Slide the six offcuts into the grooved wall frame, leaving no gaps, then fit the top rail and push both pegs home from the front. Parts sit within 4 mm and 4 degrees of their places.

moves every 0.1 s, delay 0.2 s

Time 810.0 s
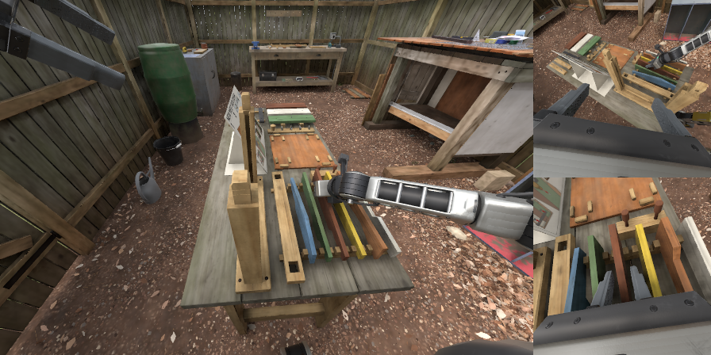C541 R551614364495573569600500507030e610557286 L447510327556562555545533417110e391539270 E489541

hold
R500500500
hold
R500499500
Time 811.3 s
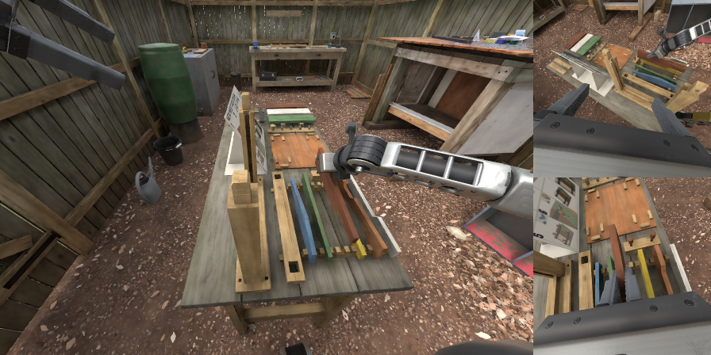C541 R549588364495572569600500506012e612549287 L447510327556562555545533417110e391539270 E489541

R469455498499500499500
R467456498499500499500e471487529
R467456498499500500500e471483527
R468456498498500500500
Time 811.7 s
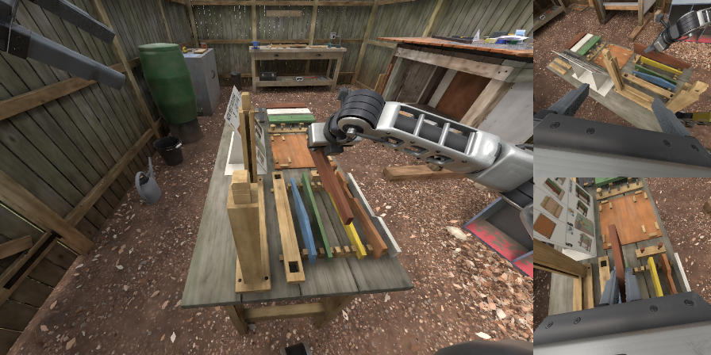C541 R537568363496574568600500507012e605545296 L447510327556562555545533417110e391539270 E489541

R468456498
R468456499499500500500
R468456498499500500500
R468457498499500500500
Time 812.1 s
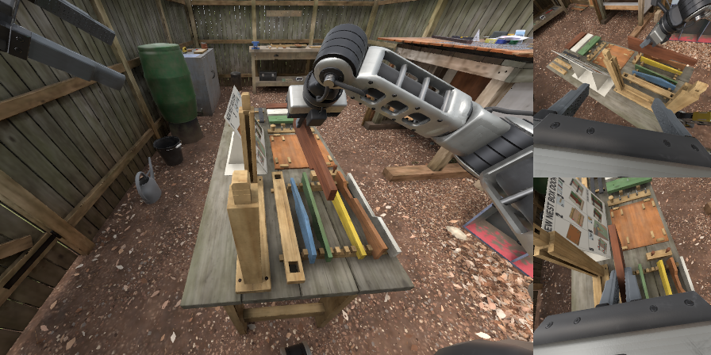C541 R523549363496575566600500507012e591537307 L447510327556562555545533417110e391539270 E489541

R467459498499500500500e467463509
R467467498e473457503
R467474497e473465501
R466485497
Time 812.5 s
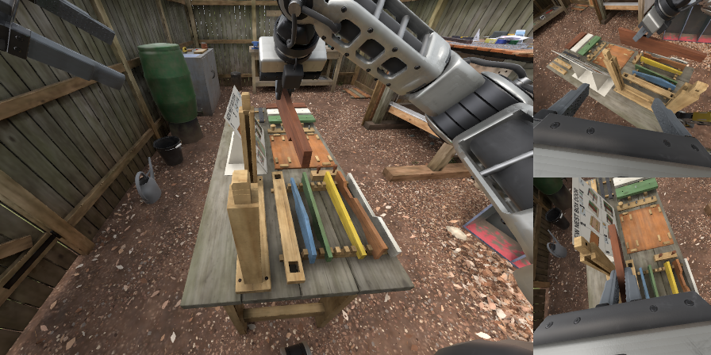C541 R507530362496576564600499507012e573520314 L447510327556562555545533417110e391539271 E489541

R466494498
R470499498
R476501498
R483501499
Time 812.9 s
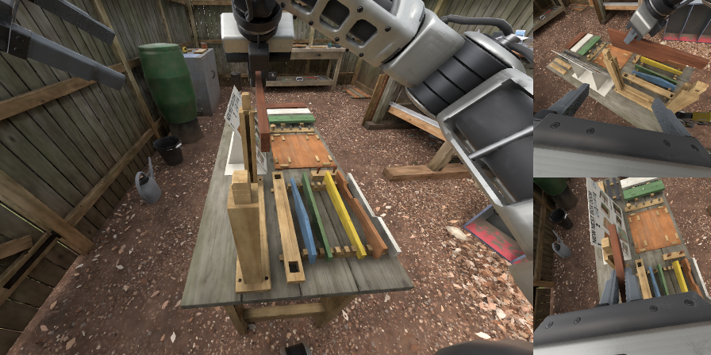C541 R495526361496576564600500507012e563514314 L447510327556562555545533417110e391539270 E489541

R490501499
R496500499
R499500500
R500500500499500500500
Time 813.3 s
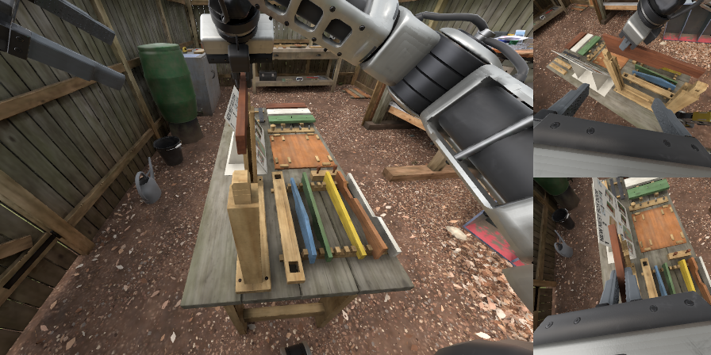C541 R488526360496576565600500507012e556514315 L447510327556562555545533417110e391539270 E489541

hold
hold
R500504500
R500509499
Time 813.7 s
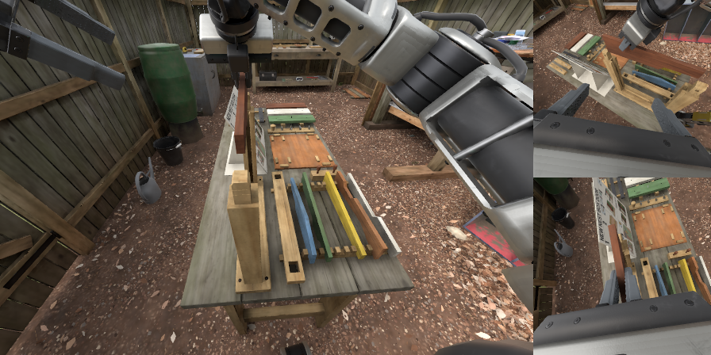C541 R488526360496577564600500507012e555514315 L447510327556562555545533417110e391539270 E489541

R500517499499500501500
R500523499
R500522499
R499518499499500500500
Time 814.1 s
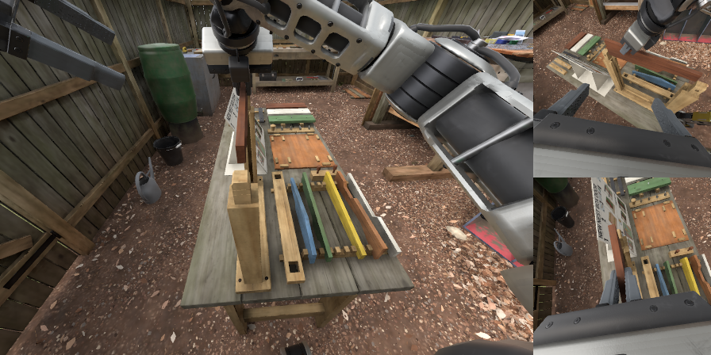C541 R488532360495577564600501507012e556516315 L447510327556562555545533417110e391539270 E489541

R500513500
R500510501
R500507501
R500507501
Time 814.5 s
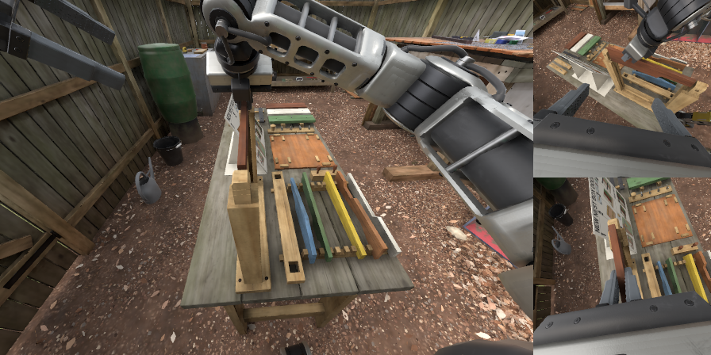C541 R488539360495578563600501507012e558520316 L447510327556562555545533417110e391539270 E489541

R500507501
R500507500
R500509500
R500514500
